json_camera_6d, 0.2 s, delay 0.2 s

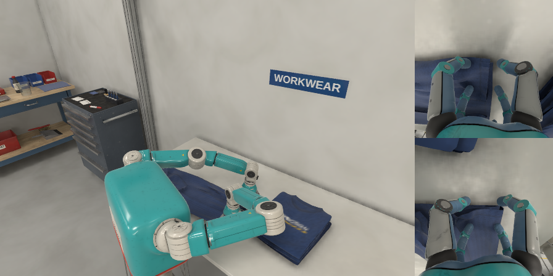R 117 428 1276, -4 84 53, -98 7 -18, 64, tips 0 -39 123, 38 0 123, 0 38 123, -38 0 123. L 223 346 1415, -2 85 53, 98 -8 17, 63, tips 0 38 123, 38 0 123, 0 -39 123, -38 0 123. Base. Camera 1014, -4 -88 -48
{"right": {"position": [0.117, 0.428, 1.276], "rotation": [0.190, 0.531, -0.826, -0.981, 0.071, -0.180], "gripper": 0.064, "thumb": [0.000, -0.039, 0.123], "index": [0.038, 0.000, 0.123], "middle": [0.000, 0.038, 0.123], "ring": [-0.038, 0.000, 0.123]}, "left": {"position": [0.223, 0.346, 1.415], "rotation": [-0.190, -0.525, 0.830, 0.982, -0.083, 0.172], "gripper": 0.063, "thumb": [0.000, 0.038, 0.123], "index": [0.038, 0.000, 0.123], "middle": [0.000, -0.039, 0.123], "ring": [-0.038, 0.000, 0.123]}, "base": [0.000, 0.000, 0.000]}

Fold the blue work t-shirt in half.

{"right": {"position": [0.117, 0.430, 1.277], "rotation": [0.189, 0.531, -0.826, -0.981, 0.071, -0.179], "gripper": 0.064, "thumb": [0.000, -0.039, 0.124], "index": [0.039, 0.000, 0.123], "middle": [0.000, 0.039, 0.123], "ring": [-0.039, 0.000, 0.123]}, "left": {"position": [0.223, 0.348, 1.416], "rotation": [-0.190, -0.525, 0.830, 0.981, -0.083, 0.173], "gripper": 0.064, "thumb": [0.000, 0.039, 0.123], "index": [0.039, 0.000, 0.123], "middle": [0.000, -0.039, 0.123], "ring": [-0.039, 0.000, 0.123]}, "base": [0.000, 0.000, 0.000]}
